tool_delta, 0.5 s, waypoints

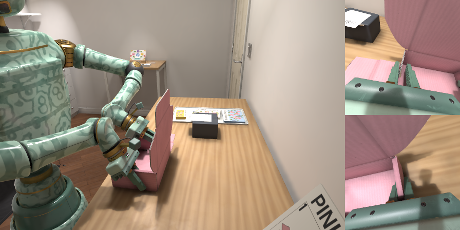R -104 453 510, 52 85 -9, -18 0 -98, 9. L -64 423 716, 85 50 -18, -20 0 -98, 18. Base. Camera 474, -1 40 92, 100 3 0

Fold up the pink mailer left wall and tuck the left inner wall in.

R498501508500502500497 L527494466501470498514 B500500500
